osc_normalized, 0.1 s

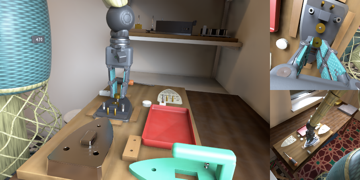R 558 -32 76, 1 0 -100, -98 -19 -1, 21. Camera 798 -593 280, -29 90 -31, 94 32 5

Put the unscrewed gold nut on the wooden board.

[-0.068, 0.026, 0.006, 0.000, 0.000, 0.000, 0.99]
